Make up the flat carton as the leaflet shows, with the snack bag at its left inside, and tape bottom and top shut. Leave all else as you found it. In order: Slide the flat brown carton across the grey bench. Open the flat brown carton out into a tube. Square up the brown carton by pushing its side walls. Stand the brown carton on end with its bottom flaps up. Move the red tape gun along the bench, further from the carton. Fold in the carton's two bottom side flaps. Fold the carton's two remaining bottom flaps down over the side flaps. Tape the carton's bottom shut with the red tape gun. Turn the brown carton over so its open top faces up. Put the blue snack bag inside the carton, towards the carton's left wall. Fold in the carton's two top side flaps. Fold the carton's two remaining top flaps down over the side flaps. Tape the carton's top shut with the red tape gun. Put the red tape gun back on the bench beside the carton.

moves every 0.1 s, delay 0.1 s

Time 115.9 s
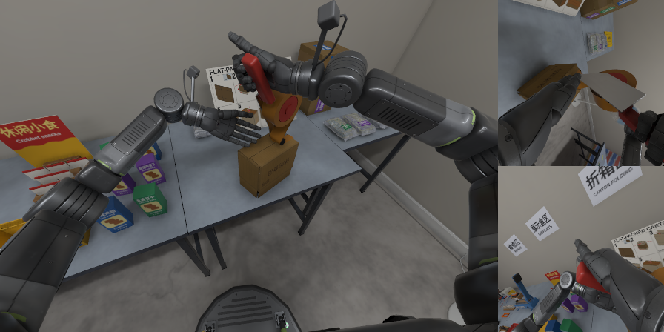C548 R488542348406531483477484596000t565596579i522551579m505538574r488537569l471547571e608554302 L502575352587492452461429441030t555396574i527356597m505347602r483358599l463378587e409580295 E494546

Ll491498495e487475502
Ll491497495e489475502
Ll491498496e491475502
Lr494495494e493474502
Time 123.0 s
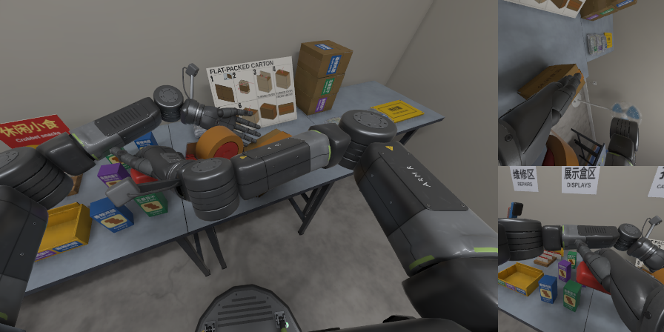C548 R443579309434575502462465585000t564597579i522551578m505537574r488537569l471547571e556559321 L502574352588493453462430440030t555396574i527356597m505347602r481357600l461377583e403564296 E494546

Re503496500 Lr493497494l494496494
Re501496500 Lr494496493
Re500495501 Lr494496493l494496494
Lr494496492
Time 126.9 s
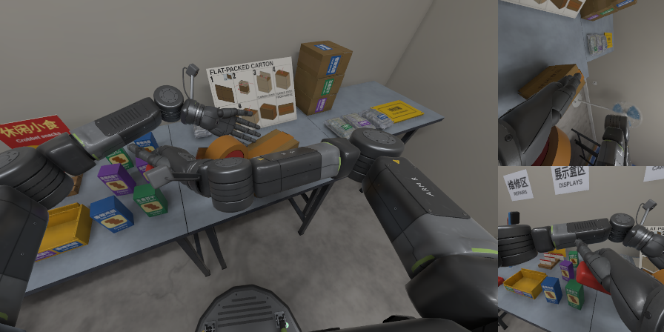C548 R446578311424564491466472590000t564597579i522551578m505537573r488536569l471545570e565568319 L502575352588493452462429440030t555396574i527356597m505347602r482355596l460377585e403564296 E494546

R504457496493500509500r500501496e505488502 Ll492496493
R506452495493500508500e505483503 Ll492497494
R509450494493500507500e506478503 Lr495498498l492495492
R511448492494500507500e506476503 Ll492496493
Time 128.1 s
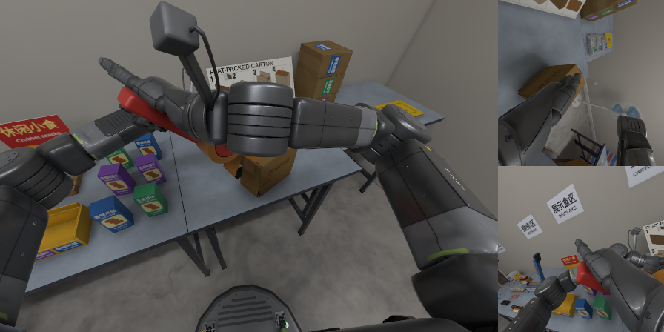C548 R450541307411540480472483594000t565597579i522551578m505537573r488536569l471545570e568557320 L502574352588493453462430440030t555396574i527356597m505347602r482355597l460377586e403564296 E494546

Re500494500 Lr496498497l493497494
R504499502502501496500 Lr496498498l493497495
R516499513508503488500e517476498 Ll493496492
R530500524514504480500e530463494 Lr496498498
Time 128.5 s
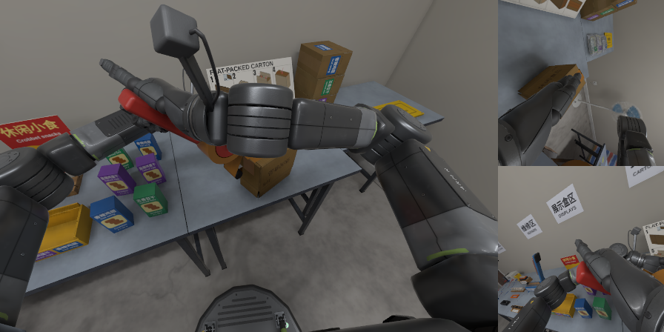C548 R451542307411542482472483594000t565597579i522551578m505537573r488536569l471545570e570554319 L502575352588493453462430440030t555396574i527356597m505347602r482356598l460378587e403564296 E494546

R540500530517505475500e537457490 Lr496497496l493496493
R542502530517504473500e535459487 Ll493496493
R544503528516503472500e532465484 Ll493496494e501503500
R546506527515502471500e531471483 Lr496497496l494496493e501503500
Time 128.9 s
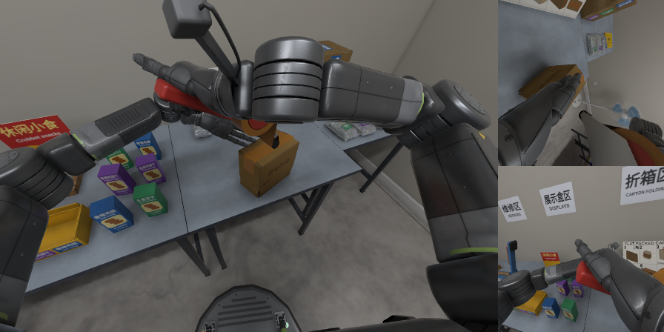C548 R467544320428570499470471591000t565597579i522551578m505537573r488536569l471545570e584540315 L502575352588493453462430440030t555396574i527356597m505347602r482356598l460378585e403564296 E494546

R548509525513501471500e528479484 Ll494496494
R550511524512500470500e527481483
R554514523510498469500e526487483
R555515521508497469500e526490483
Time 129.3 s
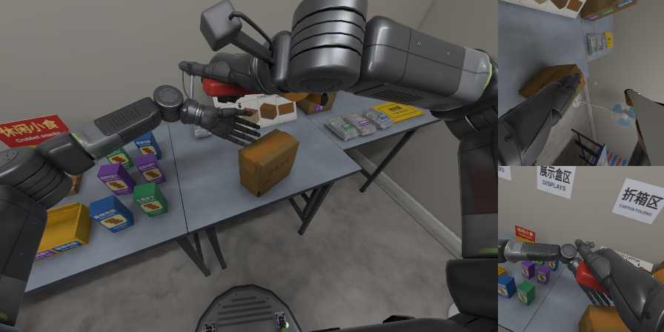C549 R488549331459590513460470586000t565597579i522551578m505537573r488536569l471545570e596533307 L502574352588493453462429440030t555396574i527356597m505347602r483356598l460378585e403564296 E494546

R556520519506496468500e523494484
R557522518505495468500e523498485 Lr496496496
R558525517504494468500e521502486
R559526516502493469500e522503485 Lr495496495
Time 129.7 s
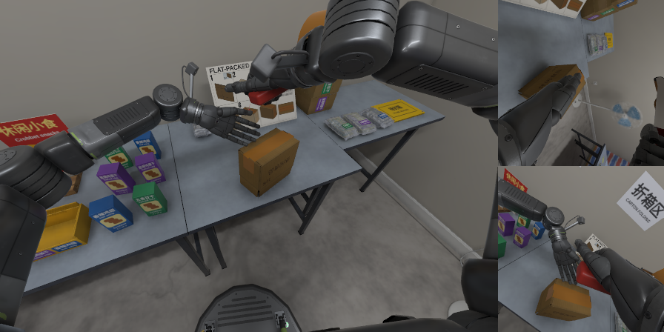C548 R512558339497598518445483582000t565596579i522551578m505537573r488536569l471545570e605533301 L502574352588494453462429440030t555396574i527356597m505347602r483355598l461378585e403563296 E494546

R558531513499492470500e520507486 Ll494496494
R557532512498491471500e518509487 Lr495496494
R556534510497491472500e517509487
R556537509495490472500e515509488
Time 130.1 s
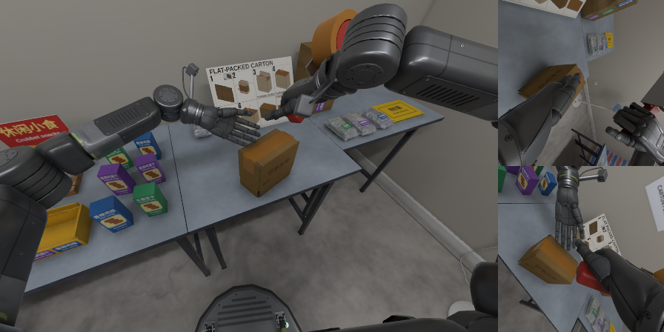C548 R537571345532593518434509575000t565596579i522551578m505537573r488536569l471545570e612537295 L502574352588494453462429440030t555396574i527356597m505347602r483355597l460377585e403563296 E494546

R554538507493490474500 Lr495496495
R554541506491489474500
R554543505490488475500 L499507499
R552545504489488477500 L499503499497501500500r494496494e502507500
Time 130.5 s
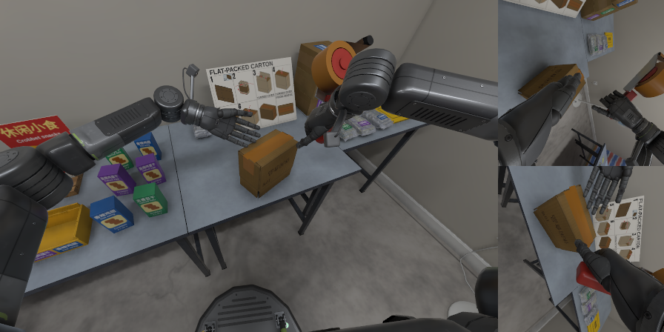C548 R560587348561578515433541561000t565596579i522550578m505537573r488536569l471545569e617542292 L502575352588494453462429440030t555396574i527356597m505347602r483355598l460377585e403564296 E494546

R551546502488488479500 L497495500496501501500e502506500
R550547500486487480500 L490486499496501501500r495497496e498498499
R548547498484487481500 L473479496e486491493
R546547495484487483500 L457475492r500499498l501501502e475490485
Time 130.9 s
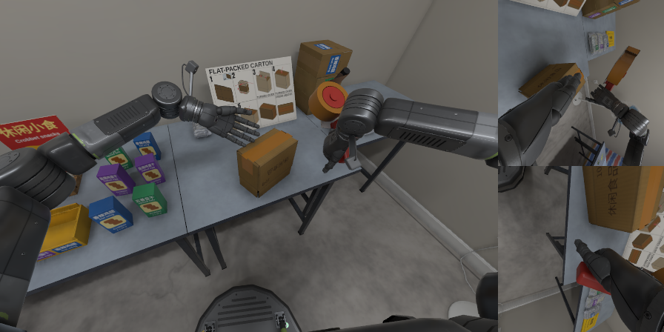C549 R582606348579560513441571538000t565596579i522550578m505537573r488536569l471545569e619548289 L500571351587493452463427443030t555396574i527356597m505347602r478352593l455374580e401563294 E494546

R546549493482487484500 L447476490r504501502l504503505e471490481
R544549493482487486500 L450478490r504503504l505503505
R535545494484489490500 L466485494r503503504
R527541495488492493500i500499497 L483493497l502501501
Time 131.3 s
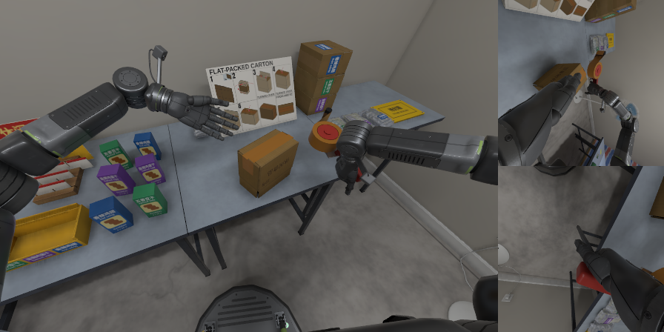C549 R601626347589543514455589507000t565596579i522550578m505537573r488536569l471545569e618554291 L481562349588493452463426443030t555396574i527356597m505347602r481354596l459376584e391560288 E494546

R514534498e496511504 L495497499
R504528499e497508503 L498498499
R499520499502500502500m500501495e498506502 L499498498500500500500
R498512499e499504501
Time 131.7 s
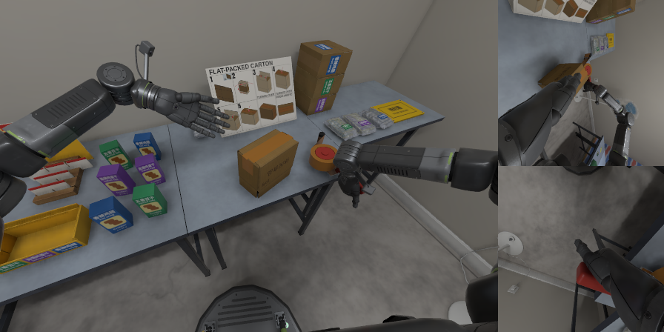C549 R607640346591540515461592496000t565596579i522550577m505537573r488536569l471545569e615558294 L478561348587492452463426444030t555396574i527356597m505347602r482355597l460377585e390559287 E494546

L499499498
hold
R499498499502499503500
hold
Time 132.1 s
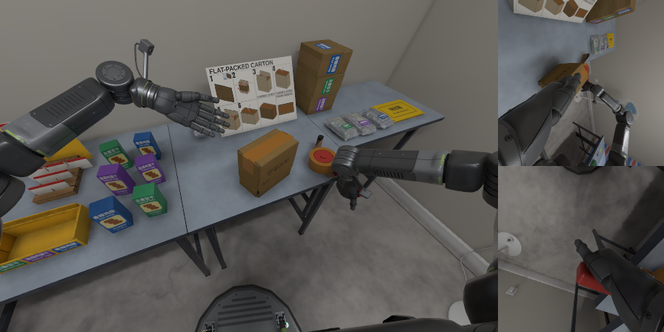C549 R607642346591540515460592496000t565596579i522550577m505536573r488536568l471545569e615559294 L478561348587493452463426444030t555396574i527356597m505347602r482355597l460377585e390559287 E494546

R499498499502500503500
hold
R499498499502500503500
hold
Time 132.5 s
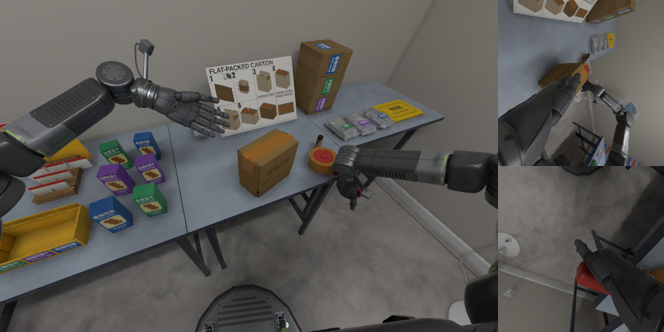C549 R607643346590541515459591496000t565596579i522550577m505536573r488536568l471545569e615558293 L478561348587492452463426444030t555396574i527356597m505347602r482355597l460377585e390559287 E494546

hold
L498499498
hold
hold
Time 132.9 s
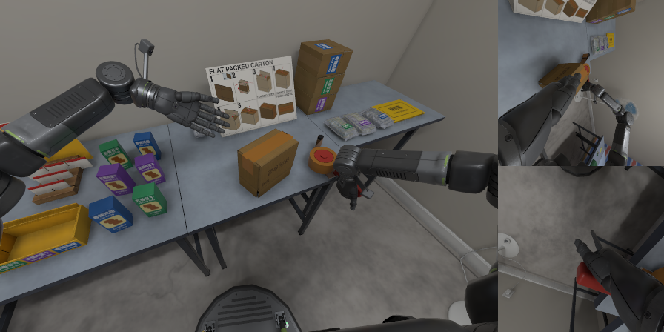C549 R607643346589542515458591496000t565596579i522550577m505536573r488536568l471545569e616558293 L478561348587492452463426444030t555396574i527356597m505347602r482355597l460377585e390559287 E494546

hold
R499498499500500501500m500501496r500501497l500500499
Ri500503507m500507510r500506510l500501505
Ri500517521m500524527r500523529l499511515
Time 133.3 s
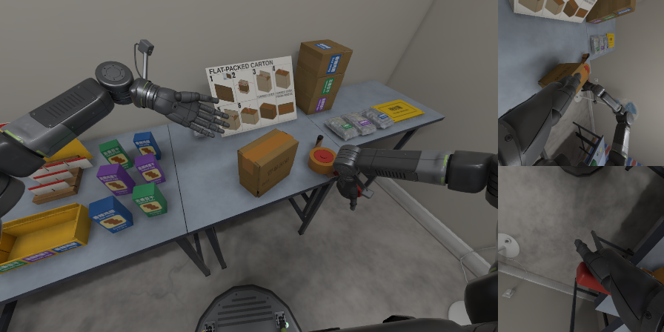C549 R607643346590542515458591495000t565596579i522550578m505537575r488537571l471546571e615559294 L478561348587492452463426444030t555396574i527356597m505347602r482355597l460377585e390559287 E494546

Ri501529526m500540535r499537534l497521520
Rm500539525l497521515
Rm500524511l498515507 L499499499
Ri500506502m500512503r499510503l499506502
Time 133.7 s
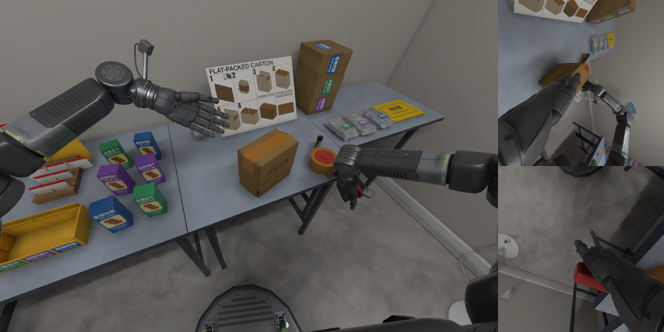C549 R607642346589543515457590496000t565596580i523578604m505580610r487572604l468568591e616558293 L478561348587492452463426444030t555396574i527356597m505347602r482355597l460377585e390559287 E494546

Rl500501500
Ri500501500
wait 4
R499499499
R498499499
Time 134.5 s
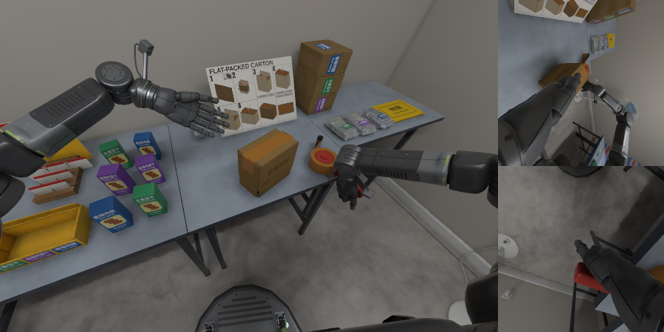C549 R607642346589543515457590496000t565596580i523580605m505584611r487578606l468569591e616558293 L478561348587492452463426444030t555396574i527356597m505347602r482355597l460377585e390559287 E494546

hold
R499498499
hold
hold
R490503496 L502508495507491504500
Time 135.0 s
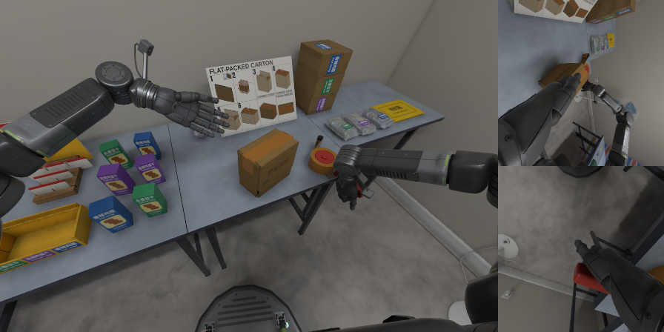C549 R606642346589543515457590496000t565596580i523580605m505584611r487578606l468569591e616558293 L478561348587492452463426444030t555396574i527356597m505347602r482355597l460377585e390559287 E494546

R480506492 L505516491514483508500
R470503489 L506520487517478510500
R468496489 L506520487517478510500e476482474
R477487492 L506516489515482508500e484478481
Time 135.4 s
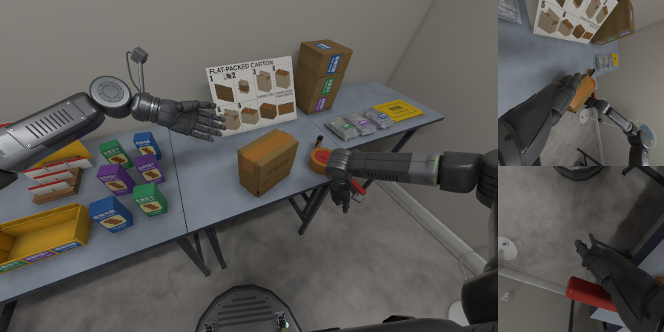C549 R597644342589543515457590496000t565596580i523580605m505584611r487578606l468569591e613560296 L481570346597512477490437423030t555396574i527356597m505347602r482355597l460377585e380556277 E494546

R489478496 L505513492512486506500e492474489
R496471499 L505511494510487506500
R497472499500501500500 L505512493509488506500
R498473499 L504509492509490505500
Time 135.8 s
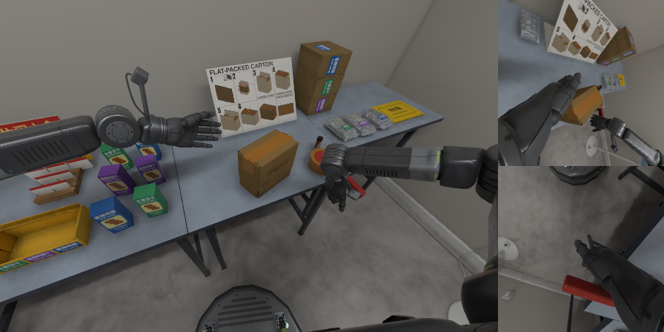C548 R593635342589543515457590497000t565596580i523580605m505584611r487578606l468569591e613556296 L483576344597522498510450414030t555396574i527356597m505347602r482355597l460377585e378546274 E494546

R499475499 L504509493508492504500
R498475499 L504508494507491504500
R498476499501501500500 L503508495507490504500
R496470501502506500500 L505512494510487506500e503542504
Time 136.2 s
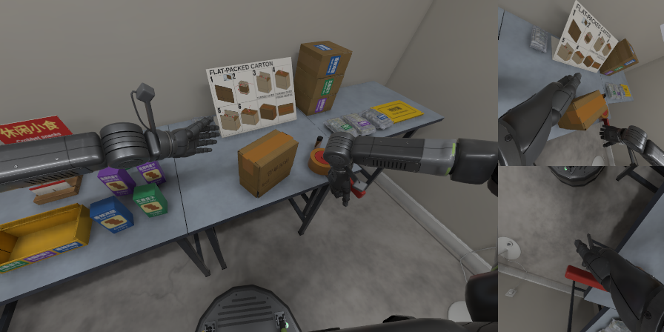C548 R593625342589543515457590497000t565596580i523580605m505584611r487578606l468569591e615553294 L485580342595528512523460411030t555396574i527356597m505347602r482355597l460377585e378552274 E494546

R492463504504513502500 L508517491514483508500e512556509
R488460509507521503500 L509520489517479509500e522567512
R486461512510527505500e490485509 L510521489519478509500e532571512
R485465513510530505500e488486511 L510520490518479508500e537570508
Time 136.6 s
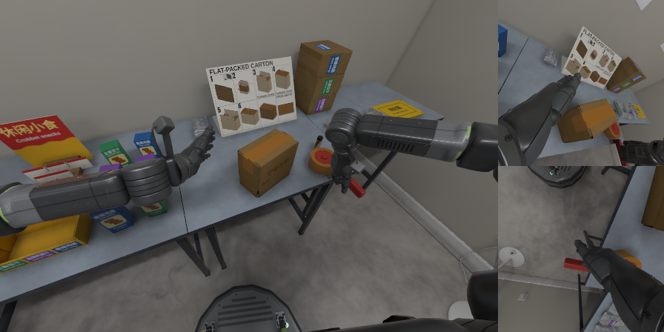C549 R588610344588546496455588516000t565596580i523580605m505584611r487578606l468569591e613548296 L488588339584533543550483415030t555396574i527356597m505347602r482355597l460377585e385576278 E494546

R485466513510531505500e488487510 L509517490515482507500e539564502
R484466513510531505500 L506512492510487505500e530547498
R484466512510531505500 L503506496505494503500e516524497
R484468512509531505500 Le505506499
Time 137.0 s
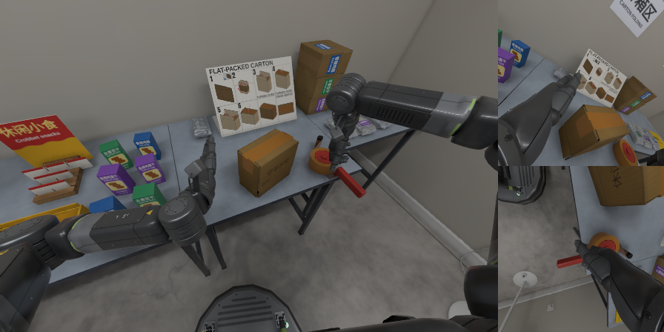C549 R582597348576556466462580547000t565596580i523580605m505584611r487578606l468569591e608543300 L490593337572531562565500424030t555396574i527356597m505347602r482355597l460377585e396594278 E494546

R484470512509531505500
R484472512508531505500 L499500499500500500500
R484473512508531505500
R485474512508531505500
